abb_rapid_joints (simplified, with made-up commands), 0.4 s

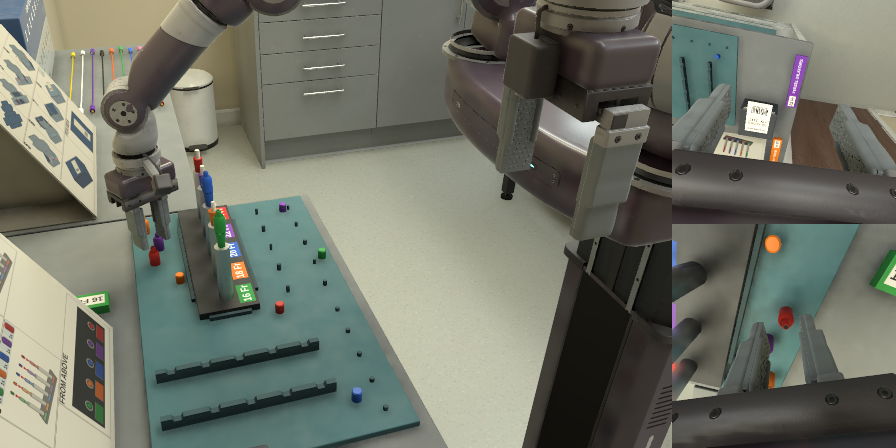R joints 10 72 21 43 0 45 50, 570 -282 65, -2 1 -100, 87 50 -1, 31. L joints 22 -5 -4 139 0 50 -22, 270 275 406, 0 1 -100, 0 100 1, 94. Torso joints 915. Base. Camera 556 636 644, -26 -80 -54, -95 30 1
T_ROB_R: MoveAbsJ [10.4,72.3,21.3,42.7,0.2,44.6,49.6], v10, fine, tool0;
T_ROB_R: g_MoveTo 30.6;
T_ROB_L: MoveAbsJ [22.3,-5.5,-3.6,139.2,-0.4,49.6,-22.1], v10, fine, tool0;
T_ROB_L: g_MoveTo 94.0;
Set_torso [914.8];
Set_base [0.0,0.0,0.0];

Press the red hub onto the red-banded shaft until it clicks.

T_ROB_R: MoveAbsJ [10.4,74.2,20.9,41.5,0.2,43.8,49.7], v30, fine, tool0;
T_ROB_L: MoveAbsJ [22.2,-5.4,-3.6,139.1,-0.5,49.6,-21.9], v10, fine, tool0;
Set_base [-0.1,0.0,0.0];
